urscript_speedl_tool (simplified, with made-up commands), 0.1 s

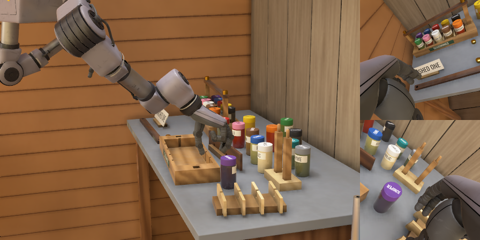R 81 438 1422, 3 100 1, 97 -3 26, 45, tips 15 16 125, 23 76 126, 5 76 125, -11 40 66, -27 37 59. L -325 321 2131, 0 100 0, -81 0 -59, 96, tips 15 12 123, 26 -105 124, 5 -106 125, -16 -106 122, -40 -102 103. Base. Camera 588, -1 24 97, 100 3 0

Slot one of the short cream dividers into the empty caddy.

right: speedl(in_tool([-0.175, -0.003, 0.126, -0.04, 0.01, 0.29]), a=5)
right: rq_move(181)
right: set_thumb([0.000, 0.031, 0.000])
right: set_index([-0.003, 0.014, 0.000])
right: set_middle([0.000, -0.026, 0.000])
right: set_ring([0.000, 0.000, 0.000])
right: set_little([0.000, 0.000, 0.000])
left: speedl(in_tool([0.000, 0.000, 0.000, 0.00, 0.00, 0.00]), a=5)
left: rq_move(0)
left: set_thumb([0.000, 0.000, 0.000])
left: set_index([0.000, 0.000, 0.000])
left: set_middle([0.000, 0.000, 0.000])
left: set_ring([0.000, 0.000, 0.000])
left: set_little([0.000, 0.000, 0.000])
set_base([0.000, 0.000, 0.00])
